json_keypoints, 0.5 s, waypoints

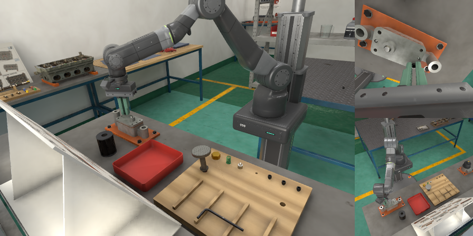R 576 -391 75, -1 1 -100, 47 -88 -1, 8. Base. Camera 1056 329 465, -65 -60 -46, -65 76 -7
{"arm": {"points": [577.1, -392.1, 194.9, 569.9, -379.2, 75.0, 582.8, -403.7, 74.8]}, "base": [0.0, 0.0, 0.000]}

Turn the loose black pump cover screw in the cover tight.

{"arm": {"points": [576.8, -391.5, 194.7, 579.7, -381.9, 74.7, 573.1, -400.8, 74.7]}, "base": [0.0, 0.1, 0.000]}
